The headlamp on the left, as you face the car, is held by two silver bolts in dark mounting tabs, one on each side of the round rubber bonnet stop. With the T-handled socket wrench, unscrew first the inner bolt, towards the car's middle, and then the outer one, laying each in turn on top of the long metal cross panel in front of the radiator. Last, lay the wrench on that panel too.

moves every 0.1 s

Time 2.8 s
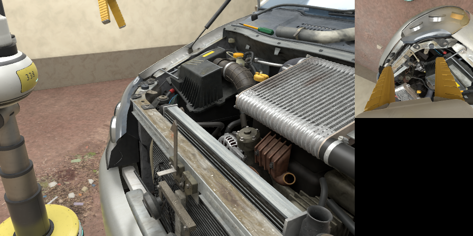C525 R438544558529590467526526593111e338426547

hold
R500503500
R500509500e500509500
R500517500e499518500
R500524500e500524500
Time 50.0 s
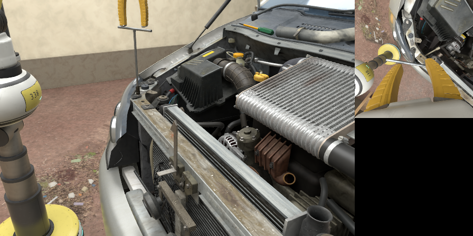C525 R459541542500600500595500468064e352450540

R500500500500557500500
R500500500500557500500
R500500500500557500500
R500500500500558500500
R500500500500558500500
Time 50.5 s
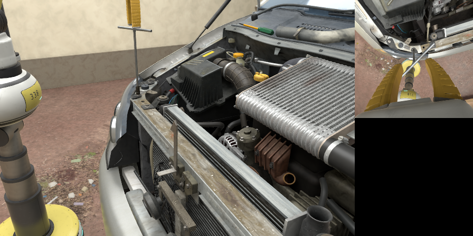C525 R459541542500600500522500403064e352450540

R500500500500558500500
R500500500500557500500
R500500500500557500500
R500500500500557500500
R500500500500557500500
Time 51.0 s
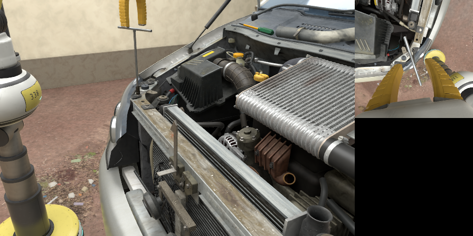C525 R459541542500600500428500431064e352450540

R500500500500558500500
R500500500500557500500
R500500500500557500500
R500500500500557499500
R500500500500558499500
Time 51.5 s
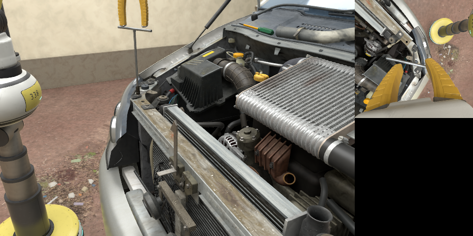C525 R459541542500600500404500527064e352450540

R500500500500557500500
R500500500500557500500
R500502500500555500500
R499511500500543500500
R500520500500524500460
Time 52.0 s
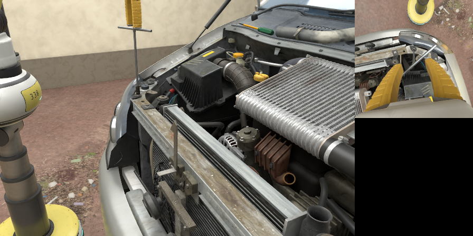C525 R459543542500600500466500594064e352450540

R501516500500491500460
R501506500500460500460
R499500500500445500500
R499500500500442500461
R500500500500442500500
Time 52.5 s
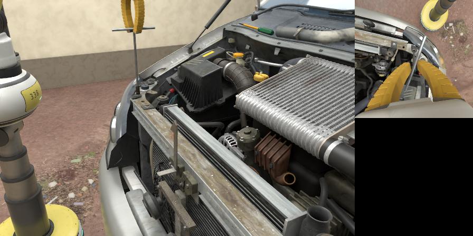C525 R459547542500600500418500558013e354450540

R501500500500441500500
R500499500500442500500
R500499500500441500500
R500500500500442500500
R500500500500442500500
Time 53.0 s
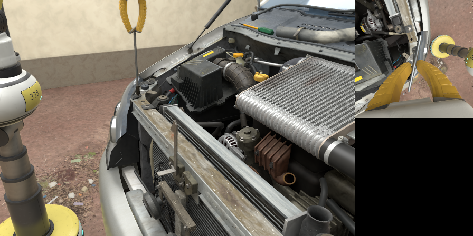C525 R459547542500600500410500457013e354450540

R500500500500442500500
R500500500500442500500
R500500500500442500500
R500500500500442500500
R500499500500442500500
